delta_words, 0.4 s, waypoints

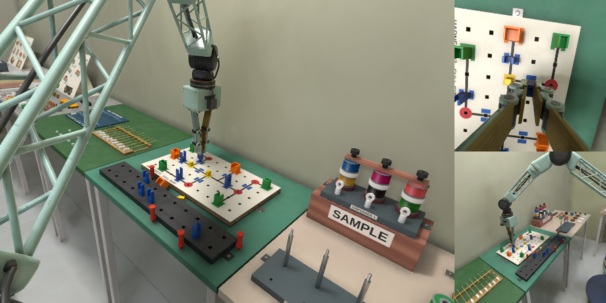R -72 465 999, 0 100 0, 67 0 74, 11. Base. Camera 530, 3 43 90, 100 -7 0

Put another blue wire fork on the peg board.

R down 11 tipaway 0 close 11 B500500500
